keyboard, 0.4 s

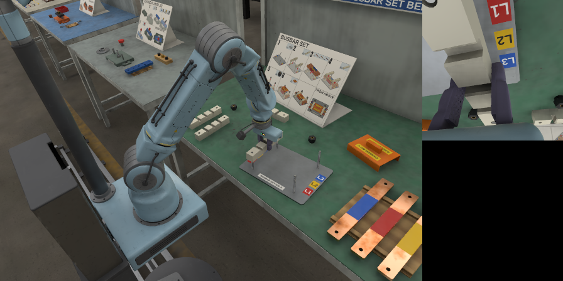R 100 746 866, -1 100 0, -70 -1 72, 30. Camera 824, -8 63 77, 99 12 0

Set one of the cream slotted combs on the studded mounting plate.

> f44 x30
